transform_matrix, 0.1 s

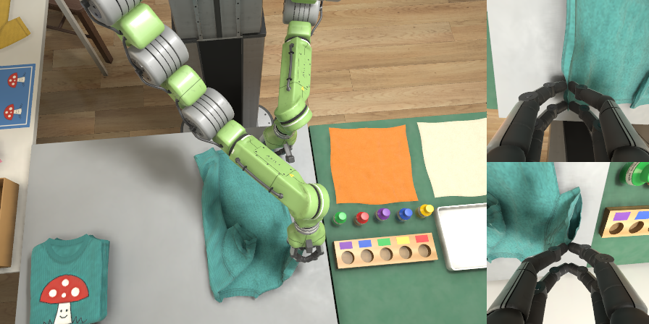R 570 176 110, 36 6 -93, 1 100 7, 0, tips 18 -6 148, 18 8 149, -18 5 147, -18 -4 147. L 243 133 51, 0 -13 -99, 16 -98 13, 0, tips 18 6 147, 18 -9 146, -18 -7 147, -18 9 147. Base. Camera 651 -2 1179, -32 3 -95, 10 100 0
right matrix: -0.933 0.009 0.360 0.570 0.034 0.997 0.064 0.176 -0.359 0.072 -0.931 0.110; gripper: 0.000; thumb: 0.018 -0.006 0.148; index: 0.018 0.008 0.149; middle: -0.018 0.005 0.147; ring: -0.018 -0.004 0.147
left matrix: 0.986 0.164 -0.005 0.243 0.162 -0.978 -0.134 0.133 -0.027 0.131 -0.991 0.051; gripper: 0.000; thumb: 0.018 0.006 0.147; index: 0.018 -0.009 0.146; middle: -0.018 -0.007 0.147; ring: -0.018 0.009 0.147
base: 0.000 0.000 0.000

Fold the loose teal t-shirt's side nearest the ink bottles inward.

right matrix: -0.937 -0.007 0.350 0.571 0.018 0.997 0.069 0.157 -0.350 0.071 -0.934 0.128; thumb: 0.018 0.028 0.124; index: 0.018 -0.040 0.110; middle: -0.018 -0.037 0.113; ring: -0.018 0.040 0.111
left matrix: 0.990 0.138 -0.005 0.243 0.136 -0.981 -0.135 0.123 -0.024 0.133 -0.991 0.059; thumb: 0.018 -0.027 0.125; index: 0.018 0.033 0.115; middle: -0.018 0.036 0.112; ring: -0.018 -0.037 0.112
